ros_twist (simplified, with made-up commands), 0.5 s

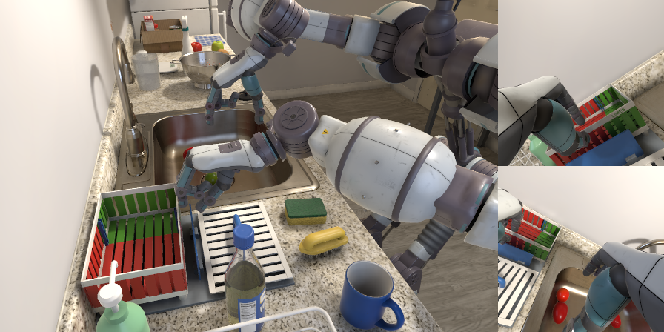R 668 -71 1127, -1 0 -100, 94 -34 0, 68, tips 21 -2 153, 21 118 155, 9 54 93. L 831 115 1057, 45 -8 -89, -88 17 -45, 4, tips 21 -40 153, 24 -76 155, 8 -54 93. Base. Camera 933 648 1496, -32 -77 -55, -92 39 -1

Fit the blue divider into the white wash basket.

right_twist: {linear: {x: 0.000, y: 0.000, z: 0.000}, angular: {x: 0.00, y: 0.00, z: 0.00}}
right_gripper: {position: 0.068}
right_thumb: {thumb_x: 0.000, thumb_y: 0.000, thumb_z: 0.000}
right_index: {index_x: 0.000, index_y: 0.000, index_z: 0.000}
right_middle: {middle_x: 0.000, middle_y: 0.000, middle_z: 0.000}
left_twist: {linear: {x: 0.000, y: 0.000, z: -0.020}, angular: {x: 0.00, y: 0.00, z: 0.00}}
left_gripper: {position: 0.005}
left_thumb: {thumb_x: 0.000, thumb_y: 0.000, thumb_z: 0.000}
left_index: {index_x: 0.000, index_y: 0.000, index_z: 0.000}
left_middle: {middle_x: 0.000, middle_y: 0.000, middle_z: 0.000}
cmd_vel: {linear: {x: 0.000, y: 0.000}, angular: {z: 0.000}}
